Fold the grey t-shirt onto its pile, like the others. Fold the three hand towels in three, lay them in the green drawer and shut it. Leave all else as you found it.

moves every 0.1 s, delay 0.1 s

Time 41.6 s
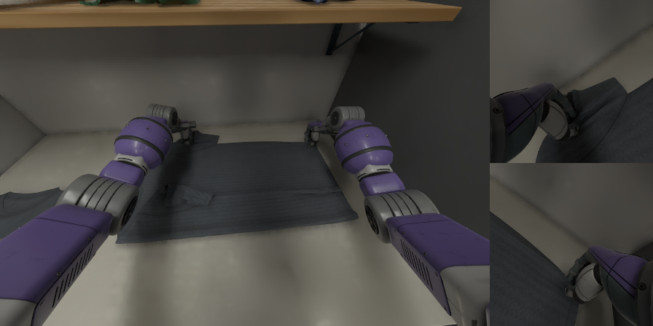C549 R569617378500600501490499600009t516538622i521560624m504563624r488560622e576577280 L440617381500600500510501400015t516465622i521437624m504434624r487434622e435568282 E494549

R500501498i500499500m500498500r500498500 L500502497t500502501i500498501m500499501r500504500
Rt500501500i500498500 L500503497t500492499i500503499m500502500
R500501499t500506498i500495499m500497500 L500503497t501483495i500509497m500505498r500504500
R500501498t501510497i500493498m500496499r500499500 L500503497t502476491i500514495m500507497
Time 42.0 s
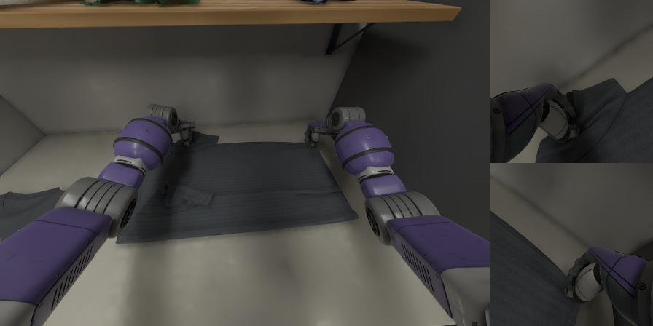C549 R569617377500600501490499600007t516538622i521559624m504561624r488558622e577578279 L440617380500600500510500400015t515466623i521436625m504434625r487437622e434569281 E494549

Rt501514494i499491497m500495498r500499500 L500502498t503478491i500513496m500507498
R501501499t501512496m500496499r500498500 L501501498t502485493m500505499r500502500
Rt501510496i499493498
Rt501508497 Lt501488494i499510497r500503500
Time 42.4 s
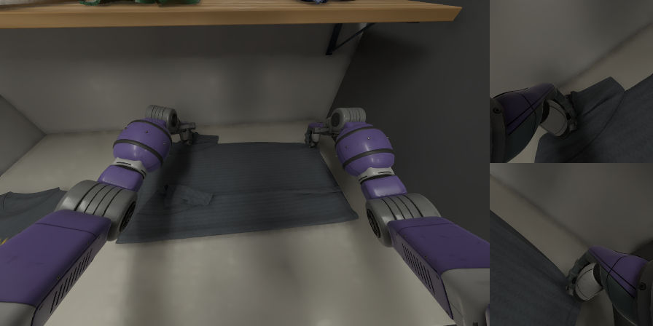C549 R569617376500600501490499600000t516542621i520557624m504558624r488557622e577579279 L440617379500600500510500400000t516455620i521441623m504441623r487440622e434570280 E494549

Rt501507498r500498500 Lt501490496i499509498
Rt501510496m500497499 Lt502487495i499511497m501503500r500502500
Ri500492497
R500501499t502518492i500487495m500494498 Lt502482492i499514495m500505499r500502500
Rt503521490i500486494 Lt503481490i499515494m500506498
Ri499485494m501493497r500499500 Li499516494r500502500
